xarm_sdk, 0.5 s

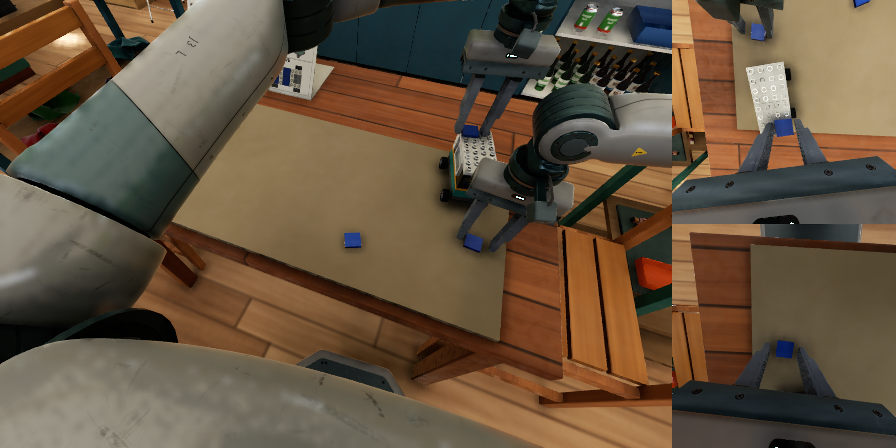R 465 -169 36, 0 0 -100, 19 98 0, 50. L 661 -117 132, 0 0 -100, -10 100 0, 40. Base. Camera 123 17 514, 52 15 -84, 27 -96 0
right.set_servo_cartesian([465.1, -169.2, 36.3, 179.9, -0.1, 169.0])
right.set_gripper_position(333)
left.set_servo_cartesian([661.3, -117.2, 132.0, 180.0, 0.0, -174.3])
left.set_gripper_position(264)
base.move(0.0, 0.0, 0.0)

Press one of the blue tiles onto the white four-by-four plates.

right.set_servo_cartesian([465.1, -169.1, 36.3, 179.9, -0.1, 169.0])
left.set_servo_cartesian([660.9, -116.7, 143.7, 180.0, 0.1, -174.3])
